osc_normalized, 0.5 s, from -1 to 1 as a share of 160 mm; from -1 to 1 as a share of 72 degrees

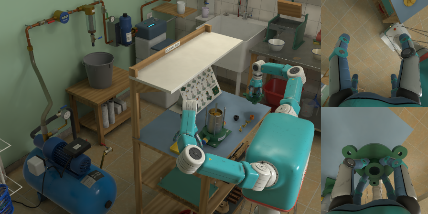R 326 -709 143, 1 1 -100, -92 39 0, 35, tips 0 -24 122, 23 0 122, 0 25 122, -24 0 123. L 417 178 312, 0 0 -100, 0 -100 0, 126, tips 0 73 123, 73 0 123, 0 -73 123, -73 0 123. Base. Camera -155 1532 1486, 39 -74 -55, -88 -47 0

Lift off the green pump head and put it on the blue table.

[-0.080, -0.270, -0.543, 0.000, 0.000, 0.000, 0.68, 0.000, 0.000, 0.000, 0.000, 0.000, 0.000, 0.000, 0.000, 0.000, 0.000, 0.000, 0.000, 0.000, 0.000, 0.000, 0.000, 0.000, 0.000, -1.00, 0.000, 0.000, 0.000, 0.000, 0.000, 0.000, 0.000, 0.000, 0.000, 0.000, 0.000, 0.000, 0.000, 0.000, 0.000]
